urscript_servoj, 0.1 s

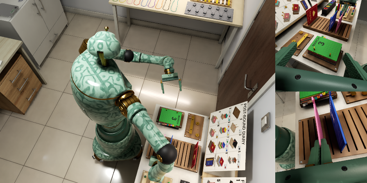R joints -1 102 -94 105 38 63 -28, 121 -467 105, 56 48 -67, 65 -76 0, 3. L joints 55 -3 -56 58 -106 85 -114, 433 -167 200, -38 -81 -45, -85 49 -18, 110. Torso joints 373. Base. Camera -187 -711 1521, 27 44 -86, 84 -55 -2
servoj([-0.0107, 1.7824, -1.6427, 1.8332, 0.6612, 1.0989, -0.4804]) # right
rq_move(249) # right
servoj([0.9597, -0.0572, -0.9719, 1.0065, -1.8544, 1.4876, -1.9869]) # left
rq_move(0) # left
set_torso([0.373])
set_base([0.000, 0.000, 0.0000])

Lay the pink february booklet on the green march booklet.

servoj([-0.0114, 1.7936, -1.6446, 1.8467, 0.6616, 1.1002, -0.4846]) # right
rq_move(255) # right
servoj([0.9594, -0.0565, -0.9718, 1.0075, -1.8543, 1.4876, -1.9868]) # left
